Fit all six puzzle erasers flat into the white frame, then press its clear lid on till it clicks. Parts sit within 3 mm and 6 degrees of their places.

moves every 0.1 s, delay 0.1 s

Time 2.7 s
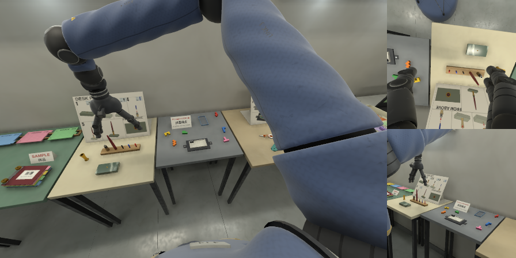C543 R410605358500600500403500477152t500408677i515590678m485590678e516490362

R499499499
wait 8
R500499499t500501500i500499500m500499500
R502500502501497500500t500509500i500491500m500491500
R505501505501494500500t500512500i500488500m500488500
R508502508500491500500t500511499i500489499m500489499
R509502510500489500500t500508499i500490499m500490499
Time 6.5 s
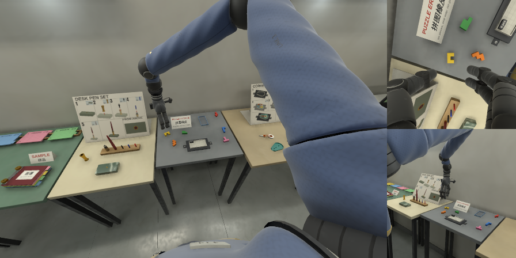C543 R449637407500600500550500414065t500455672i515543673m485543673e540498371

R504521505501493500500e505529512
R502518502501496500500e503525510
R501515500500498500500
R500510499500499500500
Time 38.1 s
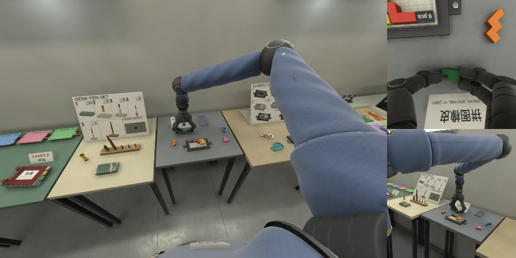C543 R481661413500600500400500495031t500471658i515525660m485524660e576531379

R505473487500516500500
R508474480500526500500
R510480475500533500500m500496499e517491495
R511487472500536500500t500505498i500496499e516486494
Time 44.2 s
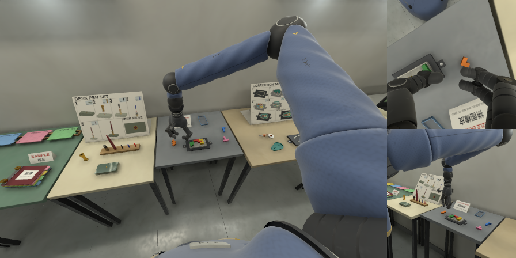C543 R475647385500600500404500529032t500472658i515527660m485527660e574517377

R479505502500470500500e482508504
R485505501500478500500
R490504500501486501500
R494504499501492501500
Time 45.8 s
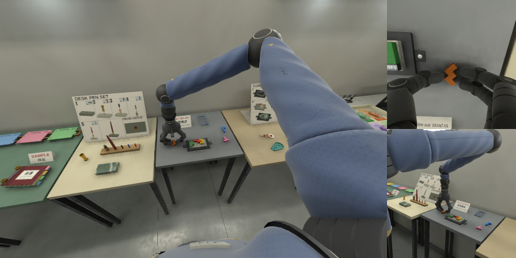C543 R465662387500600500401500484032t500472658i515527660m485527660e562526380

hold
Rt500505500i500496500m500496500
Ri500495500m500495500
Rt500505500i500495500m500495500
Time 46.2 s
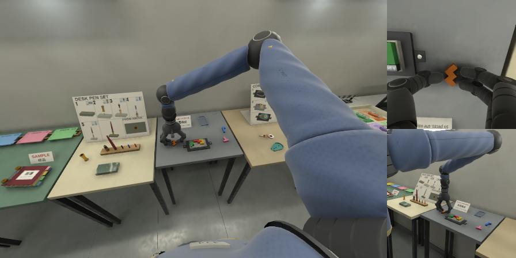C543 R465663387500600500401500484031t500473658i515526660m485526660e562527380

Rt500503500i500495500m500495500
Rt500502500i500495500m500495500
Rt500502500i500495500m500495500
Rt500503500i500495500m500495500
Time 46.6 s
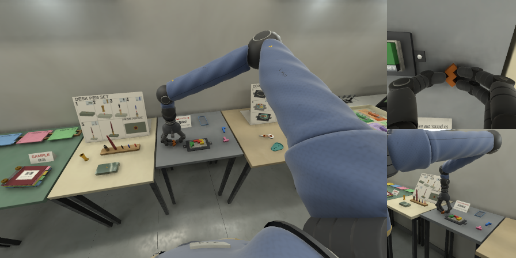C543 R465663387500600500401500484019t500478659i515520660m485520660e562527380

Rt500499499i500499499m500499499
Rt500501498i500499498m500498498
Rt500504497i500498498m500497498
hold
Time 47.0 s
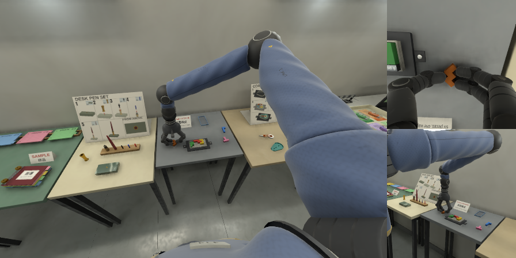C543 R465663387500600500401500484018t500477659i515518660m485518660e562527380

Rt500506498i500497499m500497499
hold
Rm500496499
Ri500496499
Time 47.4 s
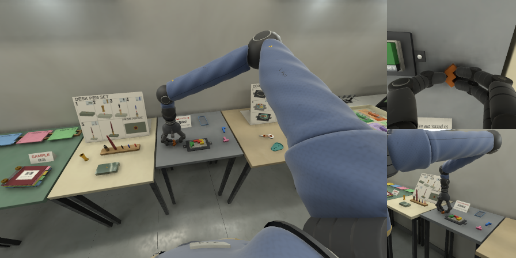C543 R465663387500600500401500484017t500478659i515518659m485518660e562527380

R499498499
R500492499500498500500
R502486498500494500500
R505481498500485500500
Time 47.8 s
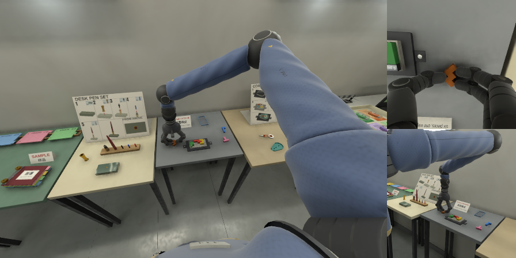C543 R465662387500600500402500483017t500478659i515517660m485518660e562526380

R508479498500476500500e507481495
R511481497500466500500e508476493
R514484497500460499500e508477493
R515488497500458499500e509481494
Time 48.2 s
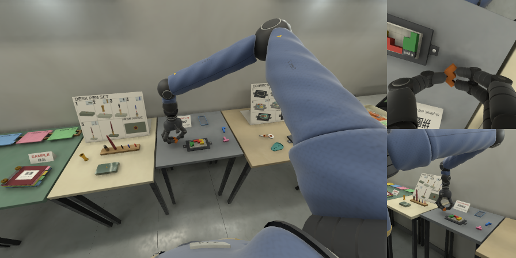C543 R470653387500600500417500445017t500478659i515517660m485517660e567515377

R515490498500458499500e509482494
R514492497499457500500e509484494
R515493497499457500500e509485494
R515494498500457500500e508485494
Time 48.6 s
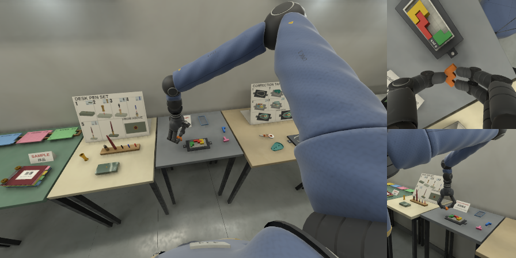C543 R476650386500600500464500407017t500478659i515517660m485517660e571507374

R515496497500457499500e507488495
R514496497500458500500e511495496
R514497497500458500500e518505499
R516497497500457500500
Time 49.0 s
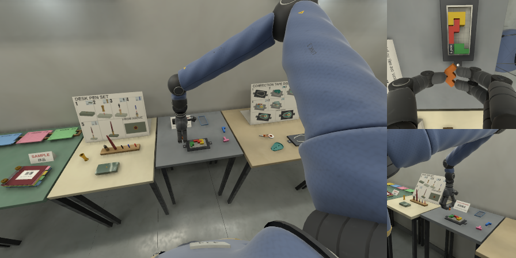C543 R482648386500600500518500402017t500478659i515517660m485517660e573503373

R515498497500457499500e517505499
R514498497500457499500e518509500
R514499497500457500500e516504498
R515500497500457500500e515501497
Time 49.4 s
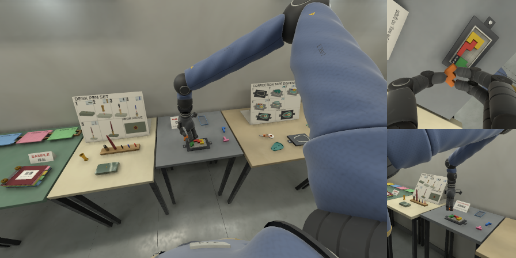C543 R488648385500600500573500431017t500478659i515517660m485517660e581505372

R515500497500457500500e519509499
R515500497500458499500e517508499
R515501498500457499500e518510499
R514502497500457500500e519512499
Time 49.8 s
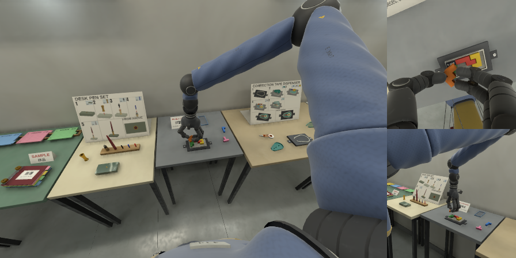C543 R495648384500600500599500487017t500478659i515517660m485517660e588506371

R514502497500457500500e516507498
R515502497500457500500e516506497
R515503497500458499500t500506496i500497499e520513498
R513504497500465499500
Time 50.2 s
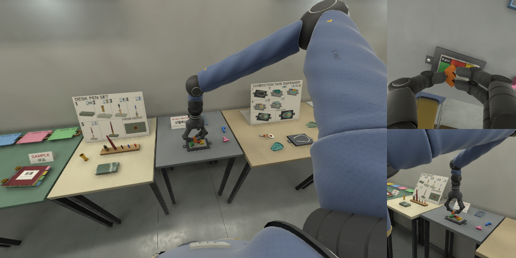C543 R502650384500600500584500554017t500478659i515517660m485517660e597510370

R509504498500472500500
R505502499500482500500
R503502499500489500500
R501501499500495500500
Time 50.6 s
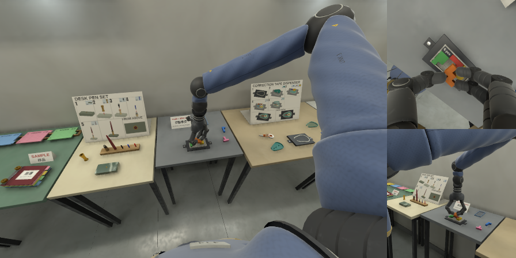C543 R506652383500600500561500580017t500478659i515518660m485518660e599511369

hold
hold
hold
R499500498
R499502498
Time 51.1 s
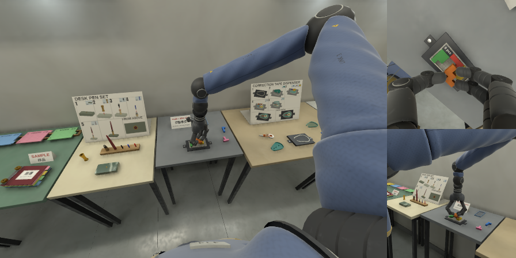C543 R506652383500600500557500582017t500478659i515518660m485518660e599511369

R499504498500499500500
R498504499
R499505498
R499505498
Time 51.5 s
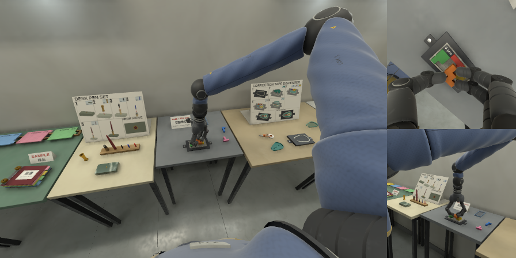C543 R506654383500600500556500583017t500478659i515518660m485518660e599512370

R500505499
R500503500
R500503501
R500503501
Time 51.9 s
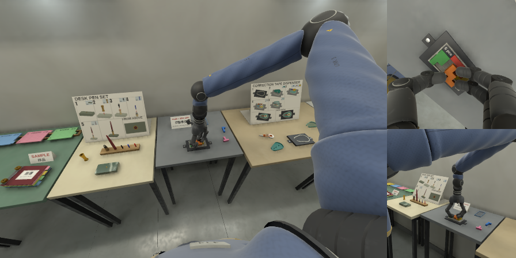C543 R506657383500600500556500583017t500478659i515518660m485518660e599514370

R499503500
R499504499
R499498499
Ri500498500
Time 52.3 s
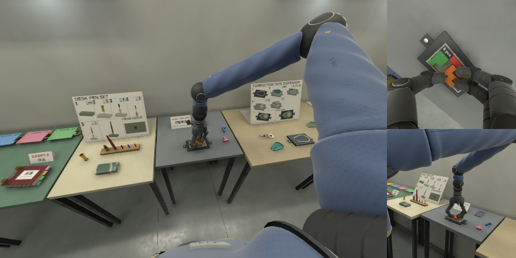C543 R506658384500600500556500583017t500478659i515517659m485517659e598515371

hold
hold
hold
hold
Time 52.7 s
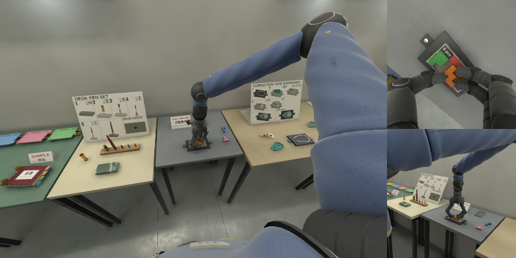C543 R506658384500600500556500583017t500478659i515518660m485518660e599515371

Rt500503498i500498500m500498499
Rt500501500i500499500m500499500
Rt500499500i500501500m500501500
Rt500497500i500503500m500503500
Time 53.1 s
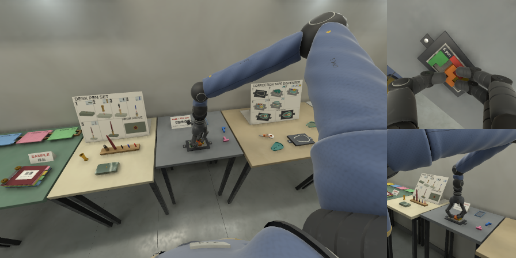C543 R506658384500600500556500583017t500478659i515518660m485518660e599515371

Rt500496500i500504500m500504500
Rt500498500
Rt500499500
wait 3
R501493499500502500500t500494500i500508500m500508500
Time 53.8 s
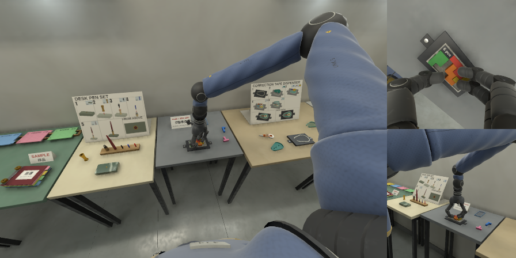C543 R506658384500600500556500583024t500474659i515521660m485521660e599515371

R503486500500505500500t500490501i500512500m500512500
R509481501500513500500
R516481502500522499500t500495500
R522484504500531499500
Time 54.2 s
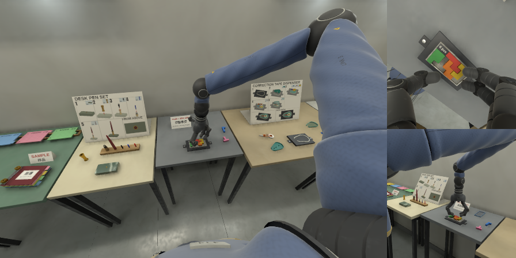C543 R510651385500600500571500571045t500465659i515533660m485533660e604513368

R526487506500536500500e528501488
R528490507500539500500e530503487
R528492506500540500500e528507488
R527496505500539499500e527509489
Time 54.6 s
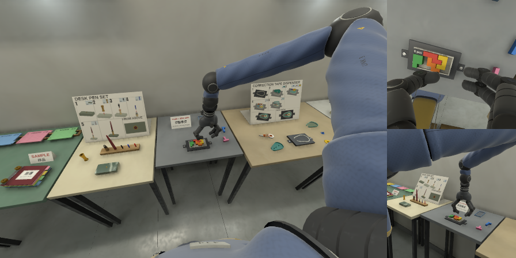C543 R520647387500600500595500530046t500465659i515533660m485533660e614513364

R528497506500539499500e528508488
R528498506500539499500e527510488
R528499506501540500500e526510487
R527501505501539500500
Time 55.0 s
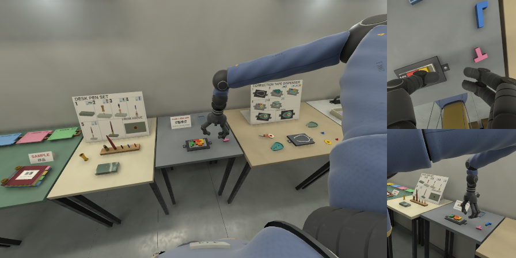C543 R532647390500600500596500473046t500465659i515533660m485533660e625516359

R528501505500539499500
R528502506500540499500
R526504506500538500500e521512488
R523504505500532500500e516509490
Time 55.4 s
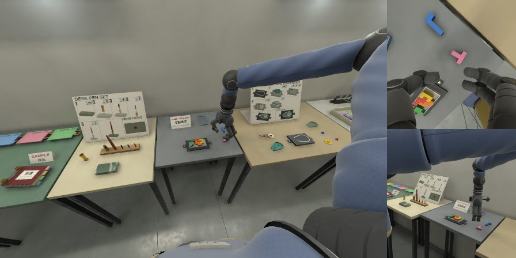C543 R544648394500600500565500424046t500465659i515533660m485533660e635521353

R518503503500525499500
R511504501500516499500
R506504501500509500500
R502502500501504500500
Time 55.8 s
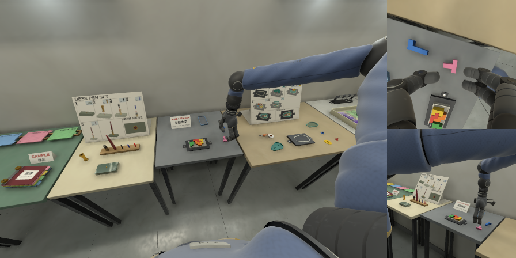C543 R551650395500600500538500407046t500465659i515533660m485533660e641524350

hold
hold
hold
R499507501500502500500
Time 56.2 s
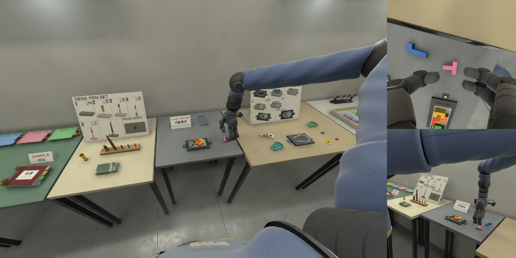C543 R551651395500600501535501406046t500465659i515533660m485533660e641525350

R499516503500504500500
R499522502
R499521500500501500500
R499515499e497508504
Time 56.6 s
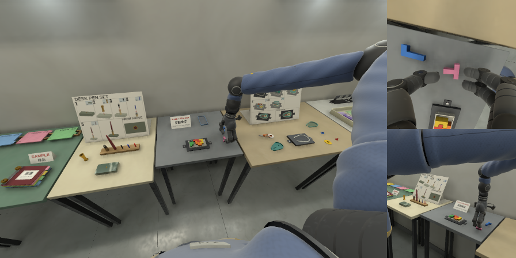C543 R551660396500600500532500405046t500465659i515533660m485533660e640529352

R500508499e498503502
R500503498e499504501
R499500498
hold
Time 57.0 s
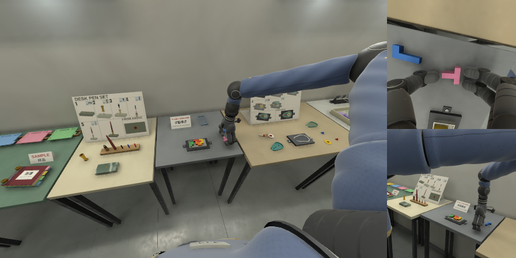C543 R551662396500600500532500405046t500465659i515533660m485533660e639530353

Rt500503500i500496500m500496500
Rt500504500i500495500m500495500
Ri500495500m500495500
Rt500506500i500495500m500495500
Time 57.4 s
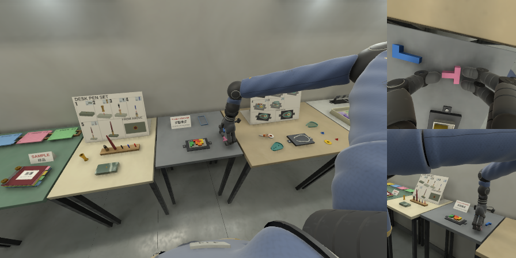C543 R551662396500600500532500405040t500467659i515530660m485530660e639530352

Ri500495500m500495500
Rt500504500i500495500m500495500
Rt500499499i500499499m500499499
Rt500501498i500498498m500498498
Rt500502498
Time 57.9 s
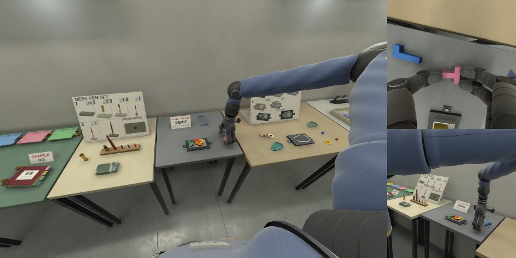C543 R551662396500600500532500405033t500470659i515526660m485526660e639530353

Rt500504499i500497499m500498499
Ri500498500m500498500
hold
hold
R498493499
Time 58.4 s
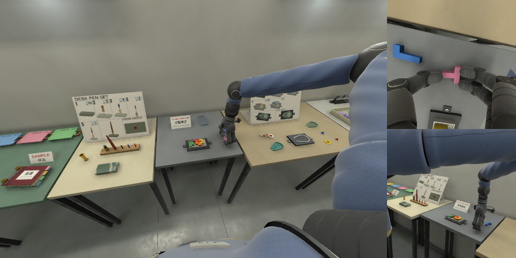C543 R551662397500600500532500405032t500471658i515525660m485525660e639530353

R496485498
R487476495500501500500t500503499i500497499m500497499
R475472492500502499500
R460473490500503499500t500504499i500496499m500496499e475485515
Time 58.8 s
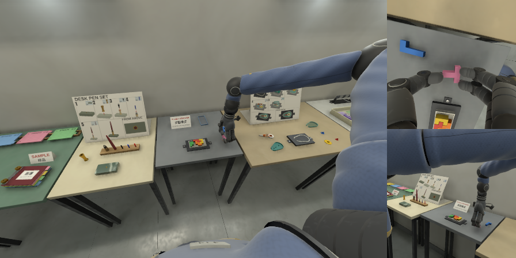C543 R548655395499600500531500405031t500472658i515525660m485525660e639528352

R448479487500504500500t500505498e464487521
R443487484500505500500i500495499m500495499e459492524
R442494484500505500500e456495525
R442499483500504500500e454499525
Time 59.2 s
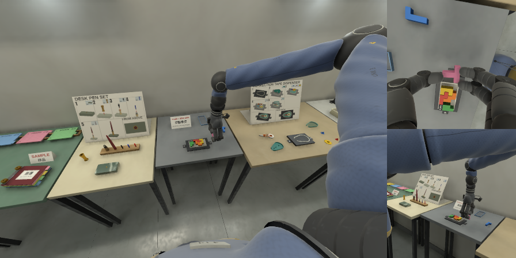C543 R527648390500600501525501403030t500472659i515525660m485525660e625522360

R443503484500504500500e453503524
R452505486500504501500e459507519
R463506489e470506513
R477506493500501501500e483506508
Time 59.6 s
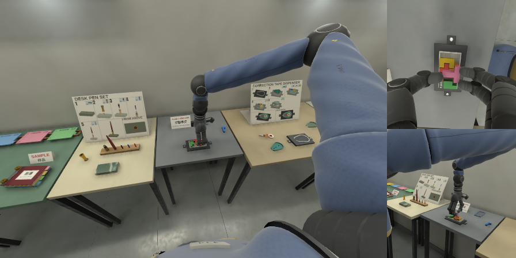C543 R505650383501600500519500402030t500472659i515524661m485524660e605521370

R486505496500501501500e490507505
R494502498e497505502
R498500498e499505501
hold
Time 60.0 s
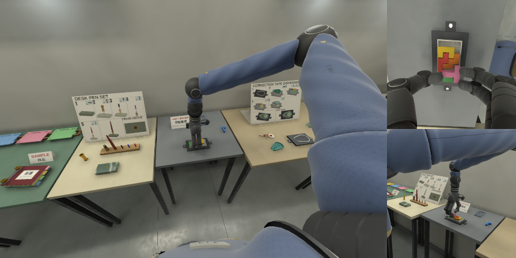C543 R500652382500600500518500402030t500472659i515524661m485524660e599522373

hold
R499500499
R499501499
R499503499
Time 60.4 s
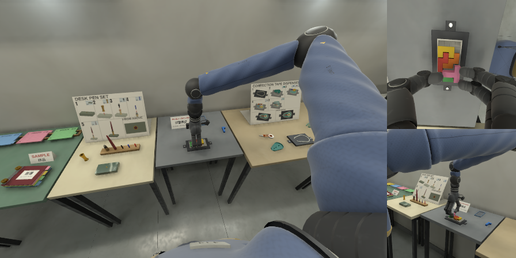C543 R500653382500600500518500402030t500472659i515524661m485524660e599523373

R498504499
R498505499
R499504499
R500504499
